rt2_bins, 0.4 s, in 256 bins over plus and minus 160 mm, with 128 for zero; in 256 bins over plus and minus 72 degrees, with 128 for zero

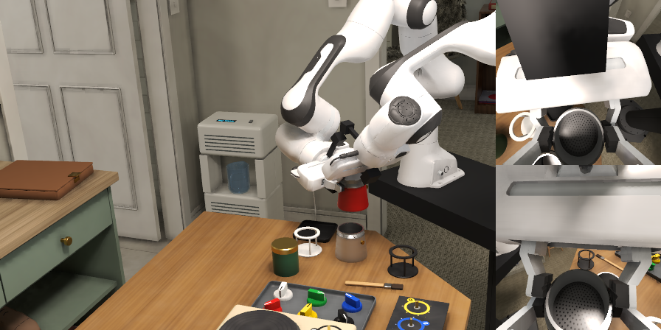R 574 -48 145, -5 98 -21, 100 5 0, 65. L 575 -42 172, -4 -69 -72, -100 6 0, 56. Camera 1516 1182 789, -44 -82 -35, -87 50 -7

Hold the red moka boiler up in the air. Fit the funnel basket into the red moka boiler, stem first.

0 128 128 128 128 128 128 80 128 128 128 129 128 127 1
